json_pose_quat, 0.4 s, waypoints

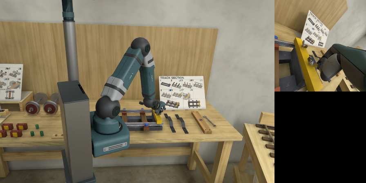R 518 238 127, 27 20 -94, 88 33 33, 0, tips 21 44 80, 17 48 125, 6 44 75. Base. Camera -188 -799 781, 41 83 -37, 90 -43 4
{"arm": {"position": [0.518, 0.238, 0.127], "rotation": [0.058, 0.555, 0.814, 0.160], "gripper": 0.000, "thumb": [0.021, 0.044, 0.080], "index": [0.017, 0.048, 0.125], "middle": [0.006, 0.044, 0.075]}, "base": [0.000, 0.000, 0.000]}

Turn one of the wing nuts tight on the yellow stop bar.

{"arm": {"position": [0.486, 0.256, 0.125], "rotation": [0.053, 0.539, 0.826, 0.157], "thumb": [0.021, 0.044, 0.081], "index": [0.016, 0.049, 0.125], "middle": [0.006, 0.043, 0.075]}, "base": [-0.001, 0.000, 0.000]}
